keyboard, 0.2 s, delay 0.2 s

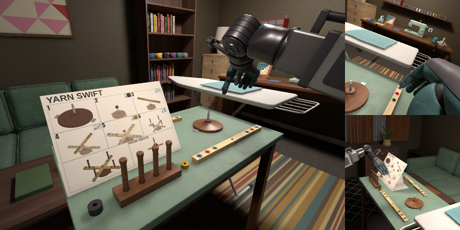R 208 127 614, -12 90 43, 75 -20 63, 63, tips 15 8 122, 21 85 123, 4 86 123, -12 86 119, -28 89 104. Base. Camera 400, 0 36 93, 100 0 0

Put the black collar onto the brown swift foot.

> a42 f10 s25 k5 q11 l3 x4 thumb -1 -17 3 index 0 11 1 middle 0 3 1
